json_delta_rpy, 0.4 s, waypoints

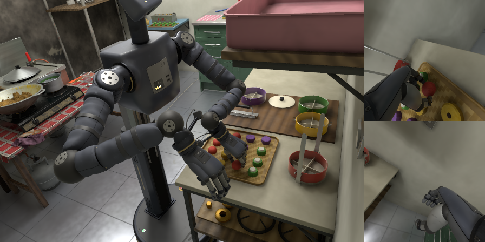R 539 -295 245, 0 0 -100, 100 0 0, 47, tips 15 16 124, 21 78 125, 4 79 125, -12 79 122, -28 81 109. L 453 15 42, 3 24 -97, -99 14 0, 20, tips 15 -21 124, 15 -70 125, 6 -43 69, -10 -40 62, -21 -39 56. Base. Camera 858 -731 833, -56 62 -55, 79 60 -14

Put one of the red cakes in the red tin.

{"right": {"position": {"x": -0.3, "y": 0.0, "z": 0.1}, "grip": 0.50, "thumb": {"thumb_x": 0.1, "thumb_y": -0.2, "thumb_z": 0.0}, "index": {"index_x": 0.0, "index_y": 0.2, "index_z": 0.0}, "middle": {"middle_x": 0.0, "middle_y": 0.0, "middle_z": -0.2}, "ring": {"ring_x": 0.0, "ring_y": -0.2, "ring_z": 0.0}, "little": {"little_x": 0.1, "little_y": -0.2, "little_z": 0.0}}, "left": {"position": {"x": 54.0, "y": 38.5, "z": 33.3}, "rotation": {"roll": 0.0, "pitch": -0.1, "yaw": 10.8}, "grip": 0.05, "thumb": {"thumb_x": 0.1, "thumb_y": -4.4, "thumb_z": -0.6}, "index": {"index_x": 0.4, "index_y": 4.5, "index_z": -0.3}, "middle": {"middle_x": -0.1, "middle_y": 0.0, "middle_z": -0.2}, "ring": {"ring_x": -0.1, "ring_y": -0.2, "ring_z": -0.4}, "little": {"little_x": 0.9, "little_y": 0.7, "little_z": 0.7}}}
